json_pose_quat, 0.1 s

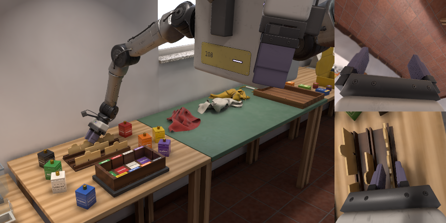R 285 -684 66, 67 4 -75, 6 -100 0, 26. L 429 420 670, 19 -2 -98, -77 -62 -13, 94. Camera 797 691 785, -54 -76 -37, -81 58 0
{"right": {"position": [0.285, -0.684, 0.066], "rotation": [0.012, -0.934, -0.030, -0.357], "gripper": 0.026}, "left": {"position": [0.429, 0.420, 0.670], "rotation": [0.031, -0.897, 0.432, -0.090], "gripper": 0.094}}

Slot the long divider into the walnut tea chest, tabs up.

{"right": {"position": [0.285, -0.684, 0.058], "rotation": [0.011, -0.934, -0.029, -0.356]}, "left": {"position": [0.428, 0.420, 0.670], "rotation": [0.030, -0.897, 0.432, -0.090]}}
